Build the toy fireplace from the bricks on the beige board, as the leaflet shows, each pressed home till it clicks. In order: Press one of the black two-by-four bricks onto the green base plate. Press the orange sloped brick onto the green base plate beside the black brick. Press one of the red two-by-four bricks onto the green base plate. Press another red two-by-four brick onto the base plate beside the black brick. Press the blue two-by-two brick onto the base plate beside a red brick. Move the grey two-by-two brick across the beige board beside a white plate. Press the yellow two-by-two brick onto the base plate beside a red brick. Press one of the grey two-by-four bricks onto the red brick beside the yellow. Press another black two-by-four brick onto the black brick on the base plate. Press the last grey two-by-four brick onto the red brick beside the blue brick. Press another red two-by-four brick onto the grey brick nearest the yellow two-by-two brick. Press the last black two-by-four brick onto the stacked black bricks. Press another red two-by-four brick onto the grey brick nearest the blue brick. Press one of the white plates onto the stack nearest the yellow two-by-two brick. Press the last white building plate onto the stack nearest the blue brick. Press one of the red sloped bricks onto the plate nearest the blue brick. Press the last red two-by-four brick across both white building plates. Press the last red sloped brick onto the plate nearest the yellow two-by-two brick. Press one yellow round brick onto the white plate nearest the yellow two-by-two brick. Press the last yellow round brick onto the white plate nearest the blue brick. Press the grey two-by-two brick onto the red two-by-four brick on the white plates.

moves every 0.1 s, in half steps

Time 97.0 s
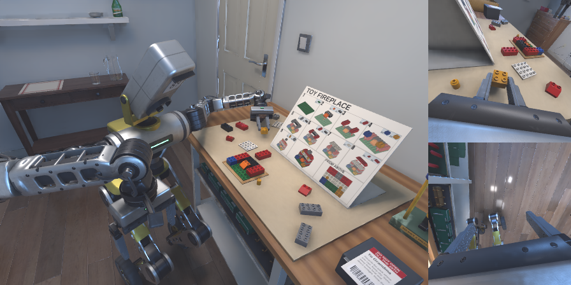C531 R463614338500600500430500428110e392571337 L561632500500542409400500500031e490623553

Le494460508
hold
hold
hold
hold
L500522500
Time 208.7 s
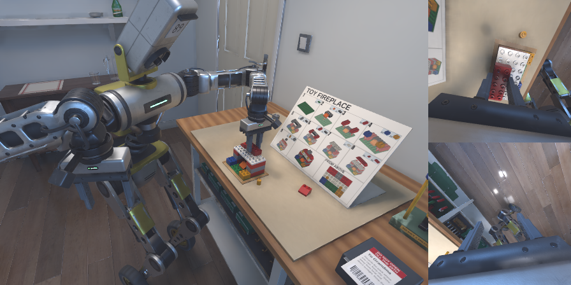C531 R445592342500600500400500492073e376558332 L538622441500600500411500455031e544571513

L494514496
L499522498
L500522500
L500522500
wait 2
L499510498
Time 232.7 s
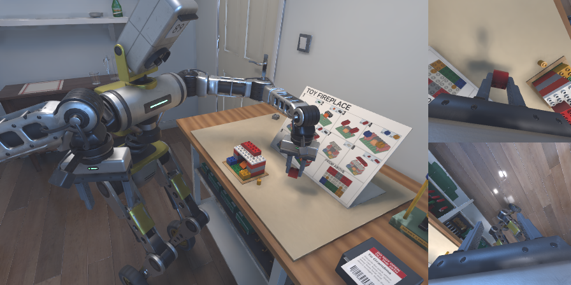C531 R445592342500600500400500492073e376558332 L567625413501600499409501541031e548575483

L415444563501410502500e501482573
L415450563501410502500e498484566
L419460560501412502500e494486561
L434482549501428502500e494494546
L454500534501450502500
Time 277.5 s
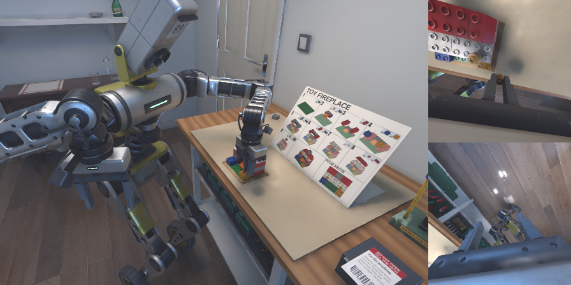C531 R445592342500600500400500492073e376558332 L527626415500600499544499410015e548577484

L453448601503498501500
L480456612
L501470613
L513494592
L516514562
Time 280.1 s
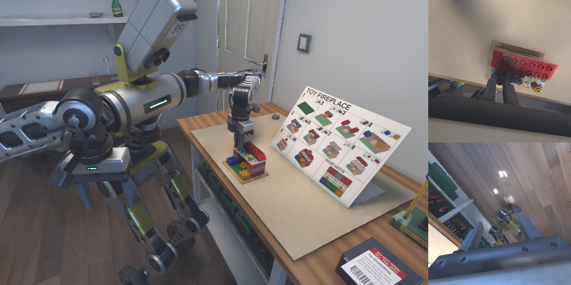C531 R444592342500600500400500492073e376558332 L524623446500600500545500411015e543576516

L501502502500500500510
hold
L500500500
hold
hold
hold
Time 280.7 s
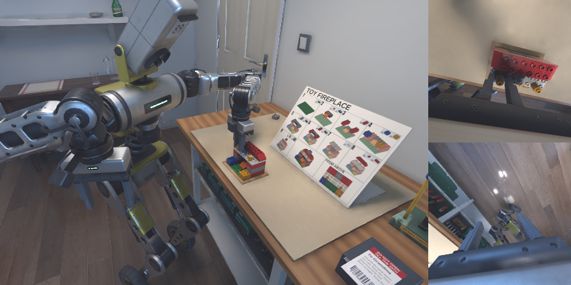C531 R445592342500600500400500492073e376559332 L524623446500600500545500411025e543576516

L500480500
L501460504
L514454525500498500500
L532458553500494500500
L550474583500492500500
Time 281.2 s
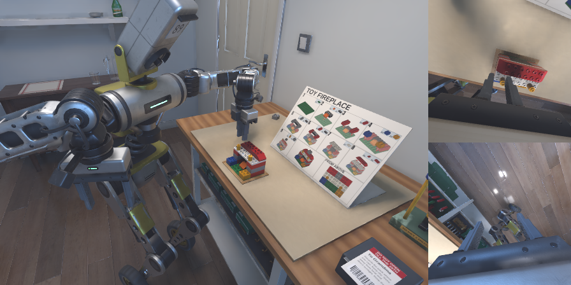C531 R445592342500600500400500492073e376558332 L529614454500600499548499412025e540573522

L560490600501490502523
L565504609503490501500
L566510611502490499500
L566514611499488498500
L565516609500488500500
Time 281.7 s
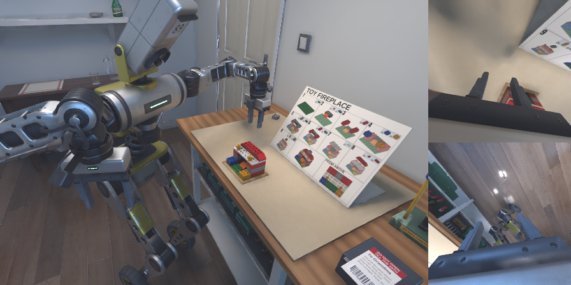C531 R445592343500600500400500492073e376559332 L546615483500600499556499417048e519570547

L565520609502490499500e438492543
L567522609502490499500e451498531
L565522609502490499500
L564524607501490497500
L564526607499490498500
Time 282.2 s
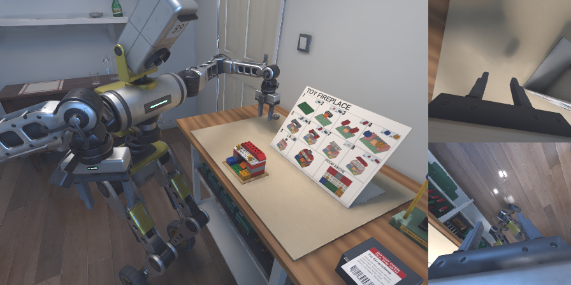C531 R445592342500600500400500492073e376558332 L564621513500600500564500423048e506569555

L566526607500488500500
L566526607502488499500
L566528605502490499500
L566530605501490497500
L562530602502490499500
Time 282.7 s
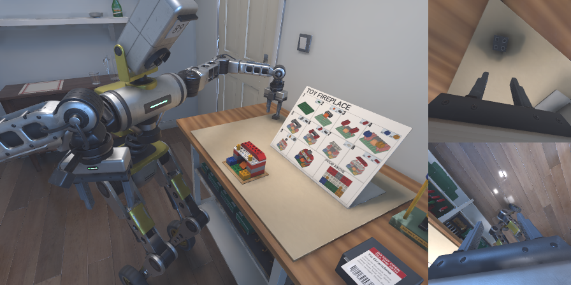C531 R445592342500600500400500492073e376559332 L581629542500600500572500430048e509568554

L553526586502492499500
L541522562502494499500
L525518532
L511514509
L504506499499500498500
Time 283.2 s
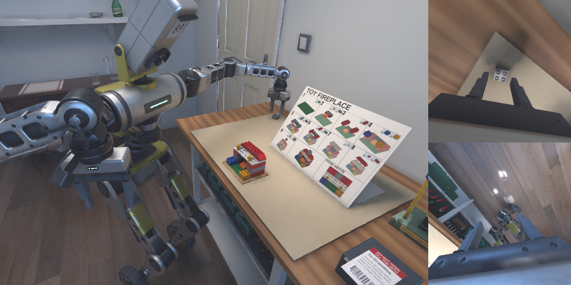C531 R445592342500600500400500492073e376558332 L588633554500600500574500433048e516571549

hold
hold
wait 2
L499500498
L501512497
L503534495
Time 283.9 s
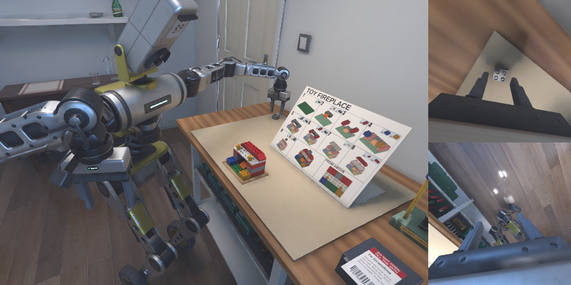C531 R445592342500600500400500492073e376558332 L588633554500600500574500433048e516571549

L503542495
L501528497
L500510500
hold
hold
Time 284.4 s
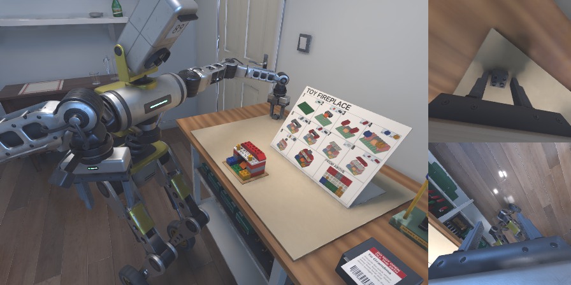C531 R445592342500600500400500492073e376558332 L588640553500600500574500433048e518571548

L500500500500498500470
hold
hold
hold
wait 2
L500484500
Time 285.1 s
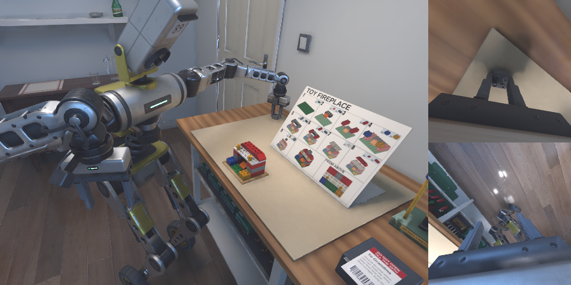C531 R445592342500600500400500492073e376558332 L588640553500600500575500433031e518571548

L496466495
L480462471501504502500
L461470439501508502500e464494524
L447470414500510500500e455494529
L439468402500510500500e459496524
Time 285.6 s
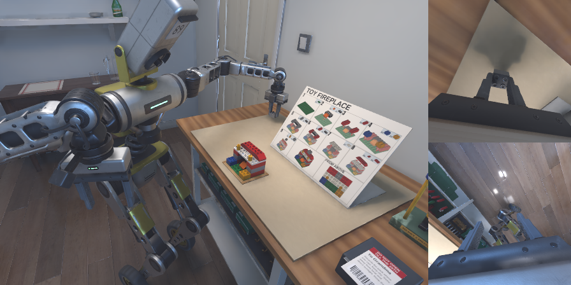C531 R445592342500600500400500492073e377559332 L580631539501600500571500429031e510570553

L436468395498510501500
L437470390499510503500
L439468389499510503500
L441468389499512503500
L445470388498512501500
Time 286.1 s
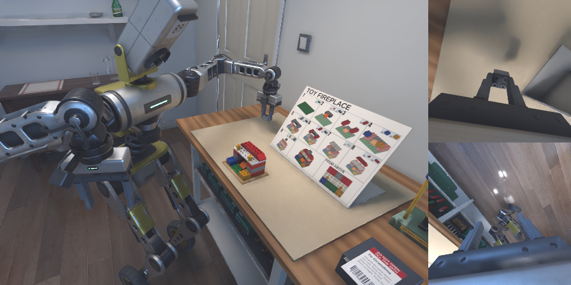C531 R445592343500600500400500492073e376558332 L563622510500600501563500423031e506568555

L446472385498510501500
L448472384499510503500
L450474384501512502500
L451476381501512502500
L453476381498512501500
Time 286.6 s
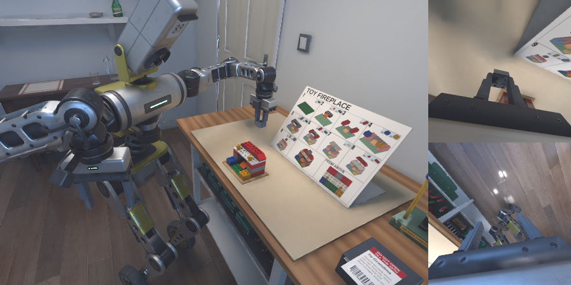C531 R445592342500600500400500492073e376558332 L550615479500600501555501417031e521571546

Re498500501 L457478381498512501500e580506422
L459482381498510501500e579500407
L461488380500510500500e577500393
L462496384500510500500e565502390
L472510408498508501500
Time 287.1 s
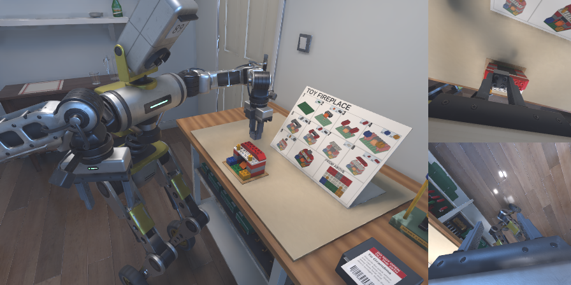C531 R445592342500600500400500492073e376558332 L539612447500600501547501412031e541572520

L482522439498506501500
L491520471
L497512490
hold
hold
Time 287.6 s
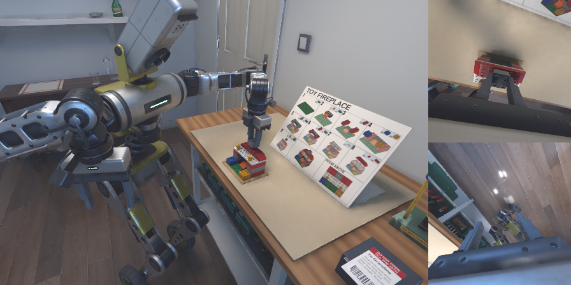C531 R445592342500600500400500492073e376558332 L537615441500600500545500411031e544573512

hold
L502508499
L504514499
L499512503
L496506506
L497504499500502500500
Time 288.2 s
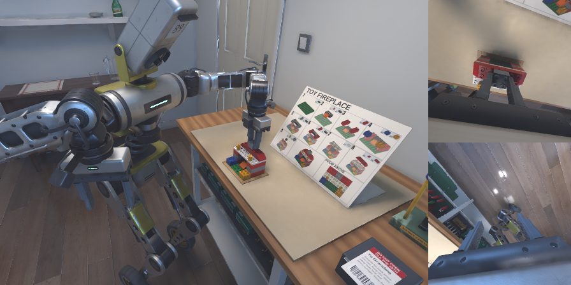C531 R445592342500600500400500492073e376558332 L537617442500600500545500411031e544574513

L501504491
L499502498
L494504506
L497510505
L500518500
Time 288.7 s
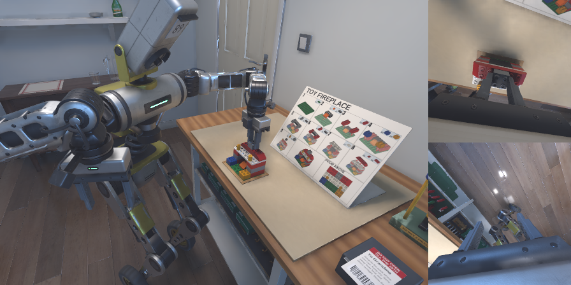C531 R445592342500600500400500492073e376558332 L537617442501600499545499410031e544574513

L502520499
hold
hold
L500508500
L500502500501500502510
hold
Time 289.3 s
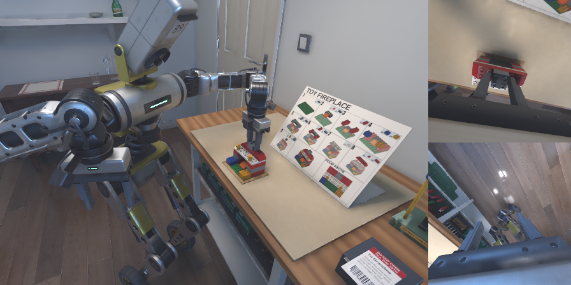C531 R445592343500600500400500492073e376558332 L537618441500600500545500410041e544574513

hold
L500498500
hold
hold
hold
L500480500
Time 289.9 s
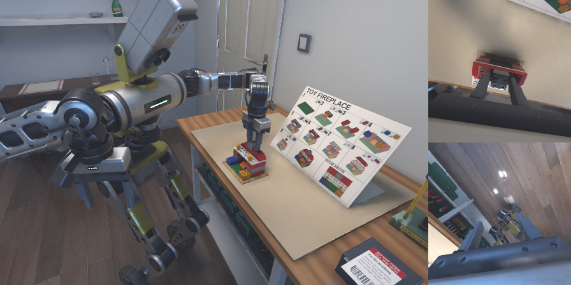C531 R445592342500600500400500492073e376558332 L537618441500600500544500410041e544574512

L501460502
L499448517
L500444538
L500440563
L499440580500500500540
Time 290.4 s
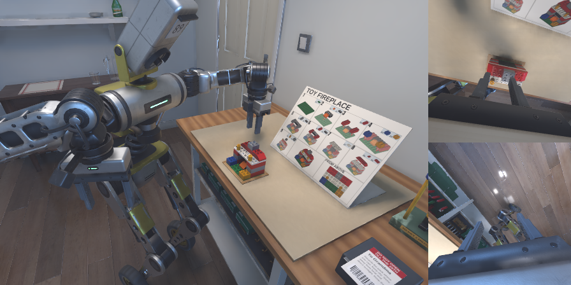C531 R445592342500600500400500492073e376558332 L537603451500600500545500410041e542570519

L498442591500500500540
L499446595500500500540
L499456587502500499537
L499468570
L500484538
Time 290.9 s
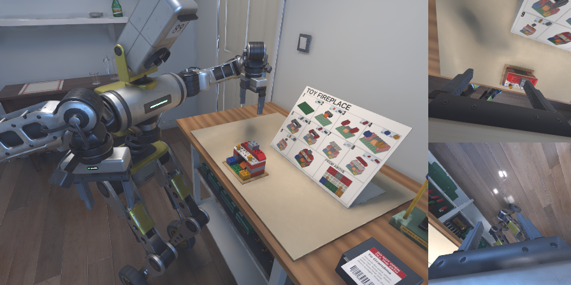C531 R445592343500600500400500492073e376558332 L537591473501600500545500411110e530567537

L500494513
L501500502501500502500
hold
hold
hold
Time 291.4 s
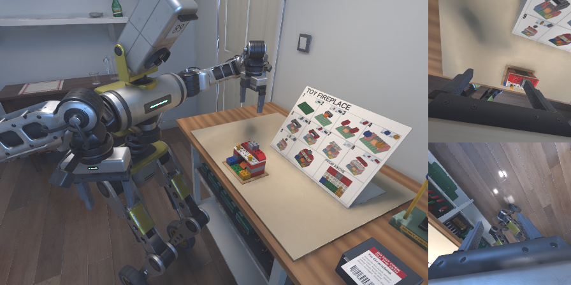C531 R445592342500600500400500492073e376558332 L537591473500600500545500410110e529568538

hold
hold
hold
hold
hold
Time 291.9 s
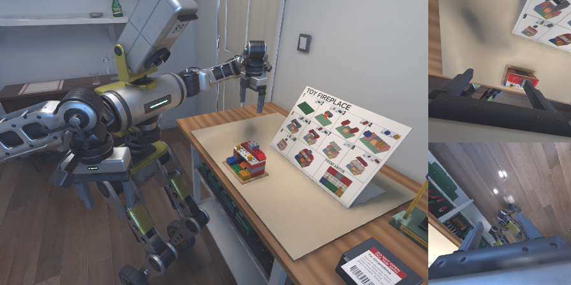C531 R445592342500600500400500492073e376558332 L537591473500600500545500411110e529568538

done
